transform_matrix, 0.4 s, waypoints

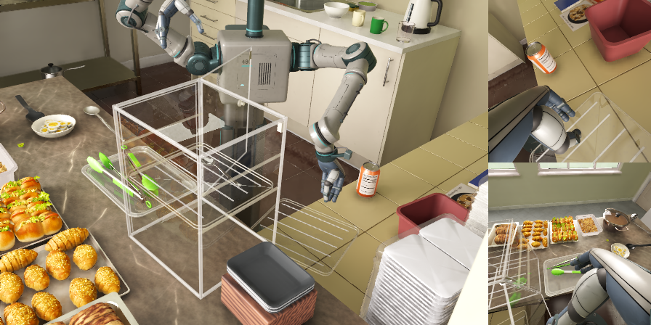R 420 -279 552, 47 32 -82, 0 -93 -36, 93, tips 15 -10 122, 21 103 119, 4 105 123, -13 105 119, -28 101 98. L 619 158 102, 40 -25 -88, 53 -72 44, 24, tips 15 -28 122, 21 -67 123, 4 -67 123, -13 -67 119, -28 -72 108. Camera 1716 -317 950, -83 15 -53, 15 99 4
right matrix: 0.883 -0.003 0.470 0.420 -0.174 -0.931 0.321 -0.279 0.437 -0.365 -0.822 0.552; gripper: 0.093; thumb: 0.015 -0.010 0.122; index: 0.021 0.103 0.119; middle: 0.004 0.105 0.123; ring: -0.013 0.105 0.119; little: -0.028 0.101 0.098
left matrix: 0.750 0.530 0.397 0.619 0.643 -0.725 -0.247 0.158 0.157 0.440 -0.884 0.102; gripper: 0.024; thumb: 0.015 -0.028 0.122; index: 0.021 -0.067 0.123; middle: 0.004 -0.067 0.123; ring: -0.013 -0.067 0.119; little: -0.028 -0.072 0.108

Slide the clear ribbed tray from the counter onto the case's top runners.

left matrix: 0.668 0.695 0.267 0.586 0.745 -0.625 -0.234 0.170 0.004 0.355 -0.935 0.098; ring: -0.013 -0.069 0.119
